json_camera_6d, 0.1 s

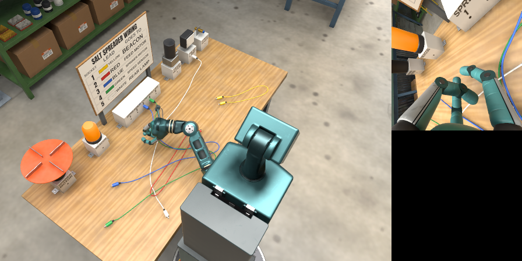R -239 21 1477, -74 28 61, 65 50 56, 24, tips 0 29 107, 14 8 152, -14 8 152. Base. Camera 1320, 0 -56 -83
{"arm": {"position": [-0.239, 0.021, 1.477], "rotation": [0.148, -0.816, 0.558, 0.653, 0.505, 0.565], "gripper": 0.024, "thumb": [0.000, 0.029, 0.107], "index": [0.014, 0.008, 0.152], "middle": [-0.014, 0.008, 0.152]}, "base": [0.000, 0.000, 0.000]}

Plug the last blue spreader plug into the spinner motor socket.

{"arm": {"position": [-0.250, 0.064, 1.448], "rotation": [0.009, -0.826, 0.564, 0.667, 0.425, 0.612], "gripper": 0.024, "thumb": [0.000, 0.029, 0.106], "index": [0.014, 0.008, 0.152], "middle": [-0.015, 0.008, 0.152]}, "base": [0.000, 0.000, 0.000]}
